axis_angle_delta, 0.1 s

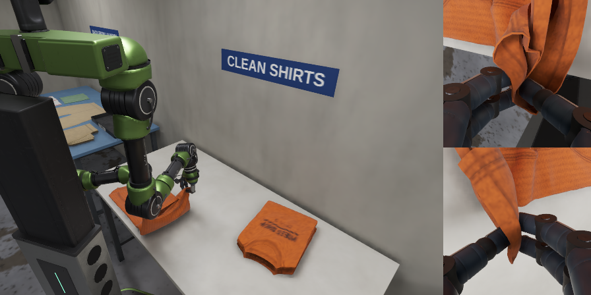R 411 -207 174, 20 35 -91, 46 79 40, 0, tips 0 -12 144, 12 6 146, -12 5 147. L 204 -104 174, 21 35 -91, -46 -79 -40, 0, tips 0 8 145, 12 -3 146, -12 -4 146. Base. Camera -545 -695 1017, 83 26 -50, 29 -96 -1

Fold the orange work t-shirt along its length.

right position: 0.0 0.1 0.0; gripper: 0.0; thumb: 0.0 2.4 -1.3; index: 0.0 -2.0 -1.1; middle: 0.0 -2.2 -1.2
left position: 0.0 0.1 0.0; thumb: 0.0 -2.6 -1.6; index: 0.0 1.9 -1.1; middle: 0.0 2.0 -1.1
base: -0.3 -0.6 0.0
